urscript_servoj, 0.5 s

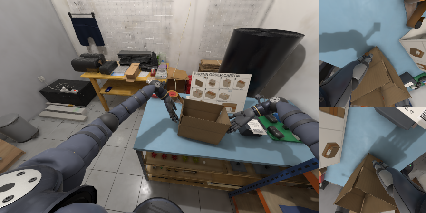R joints 72 38 -74 49 123 -85 96, 632 -200 945, -4 99 -11, -11 -12 -99, 25, tips 56 104 74, 27 144 97, 5 145 110, -18 145 98, -40 122 85. L joints 57 21 -46 65 91 -82 124, 626 21 945, 2 -99 -12, 12 -11 99, 25, tips 56 -104 74, 27 -143 97, 4 -144 112, -18 -145 97, -40 -122 85. Torso joints 684. Base. Head 17 43. Camera 130 24 1401, 70 22 -68, 30 -96 0
servoj([1.2598, 0.6663, -1.2874, 0.8566, 2.1515, -1.4891, 1.6821]) # right
rq_move(188) # right
set_thumb([0.056, 0.104, 0.074]) # right
set_index([0.027, 0.144, 0.097]) # right
set_middle([0.005, 0.145, 0.110]) # right
set_ring([-0.018, 0.145, 0.098]) # right
set_little([-0.040, 0.122, 0.085]) # right
servoj([0.9966, 0.3690, -0.7954, 1.1374, 1.5929, -1.4245, 2.1555]) # left
rq_move(189) # left
set_thumb([0.056, -0.104, 0.074]) # left
set_index([0.027, -0.143, 0.097]) # left
set_middle([0.004, -0.144, 0.112]) # left
set_ring([-0.018, -0.145, 0.097]) # left
set_little([-0.040, -0.122, 0.085]) # left
set_torso([0.684])
set_base([0.000, 0.000, 0.0000])
set_head([0.3002, 0.7494])

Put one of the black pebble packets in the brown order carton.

servoj([1.3010, 0.7890, -1.2893, 0.9645, 2.2003, -1.4773, 1.6855]) # right
rq_move(177) # right
set_thumb([0.056, 0.104, 0.075]) # right
set_middle([0.004, 0.153, 0.102]) # right
set_ring([-0.018, 0.145, 0.097]) # right
servoj([1.0253, 0.4488, -0.7781, 1.2202, 1.6468, -1.4434, 2.1387]) # left
rq_move(177) # left
set_index([0.027, -0.143, 0.098]) # left
set_middle([0.004, -0.153, 0.103]) # left
set_ring([-0.018, -0.145, 0.098]) # left
set_little([-0.040, -0.123, 0.085]) # left
set_base([0.000, 0.000, 0.0003])
set_head([0.2985, 0.7493])
